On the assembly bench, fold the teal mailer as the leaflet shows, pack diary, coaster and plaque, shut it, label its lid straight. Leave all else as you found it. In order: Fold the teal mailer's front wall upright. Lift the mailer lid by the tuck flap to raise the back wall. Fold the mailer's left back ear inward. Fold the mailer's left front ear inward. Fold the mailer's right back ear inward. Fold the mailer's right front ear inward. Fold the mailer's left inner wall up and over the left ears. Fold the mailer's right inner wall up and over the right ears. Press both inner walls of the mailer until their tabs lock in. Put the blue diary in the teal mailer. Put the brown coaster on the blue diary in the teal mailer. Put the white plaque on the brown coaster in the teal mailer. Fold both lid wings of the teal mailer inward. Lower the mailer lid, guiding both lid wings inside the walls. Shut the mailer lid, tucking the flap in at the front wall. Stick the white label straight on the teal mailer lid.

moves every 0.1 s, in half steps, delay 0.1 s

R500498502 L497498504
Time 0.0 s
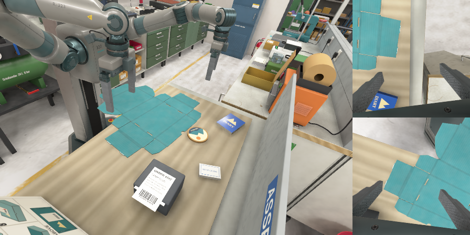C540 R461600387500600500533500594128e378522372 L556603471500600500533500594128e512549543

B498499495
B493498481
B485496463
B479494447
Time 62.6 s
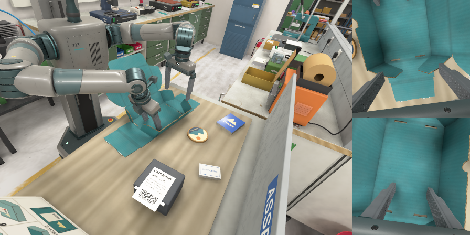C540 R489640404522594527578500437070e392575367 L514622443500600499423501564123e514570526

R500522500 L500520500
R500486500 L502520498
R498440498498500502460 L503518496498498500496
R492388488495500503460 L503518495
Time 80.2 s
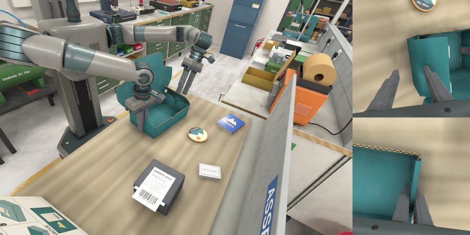C540 R479641394500600499437500422009e397555378 L519623445475591468443460428060e519579548

L461510449512500492500
L458518444512500490500
L460524449515500487495
L473536464524500481500
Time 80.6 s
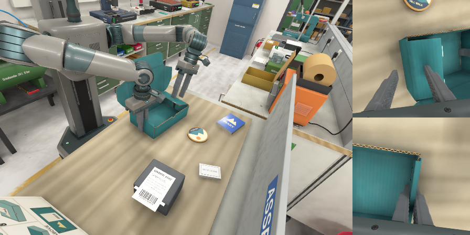C540 R479641394500600499437500422009e397555378 L513624438479594474441466426060e518576540

L486548481532500474491
L497556495537500471500
L503556505537500471495
L508548510534500472500
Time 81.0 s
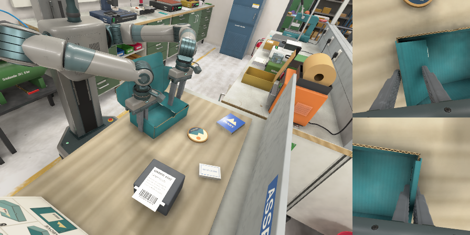C540 R479641394500600499437500422009e397555378 L511631435492599490438487422045e515573527

L511544515532500474496
L515526517527498479500
L516512520522498482494
L515500517
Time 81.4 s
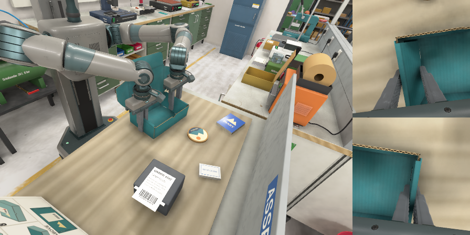C540 R479641394500600499437500422009e397555378 L512637437505600507438508422034e511571518

L515492517507500493494
L512490513
L508490510502500498490
L507492506500500500479
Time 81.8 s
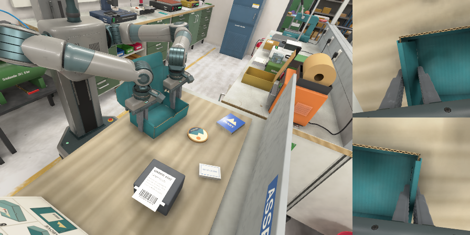C540 R479641394501600500437500422009e397555378 L514637438509599510438513422022e510569516

L502494500497500504500
L500500498493500507500
L498502498488500510500
L498506498488498510497
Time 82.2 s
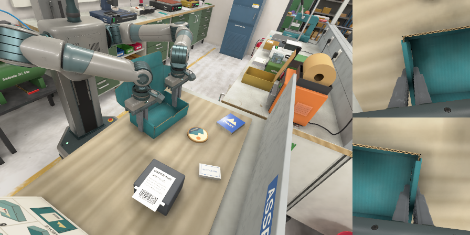C540 R479641394501600501437501422009e397555377 L514636439505600506438508422010e511570519

L498508498490498508495
L498516498495498503495
L498524498498500502500
L498534498
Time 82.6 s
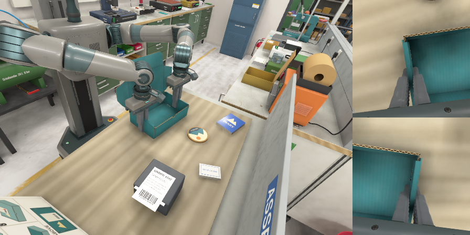C540 R479641394500600499437500422009e397555378 L514637438500600500438500422008e513572523

L498544498
L498546498
L498548498
hold
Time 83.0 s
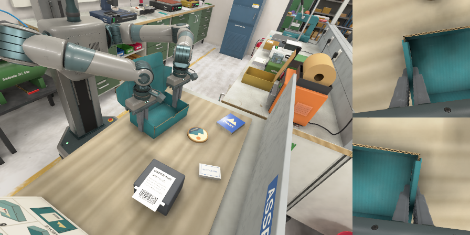C540 R479641394500600499437500422009e398555378 L514637438501600500438500422008e513573523

hold
L498552498
L498554498
L498558498
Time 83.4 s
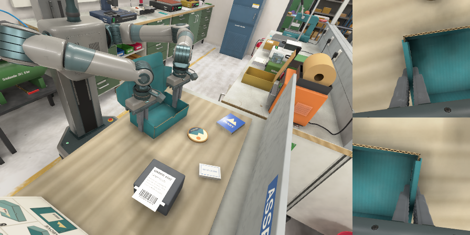C540 R479641394500600499437500422009e398556378 L514637438501600500438501422008e513573523

L498560498
L498560498
hold
hold
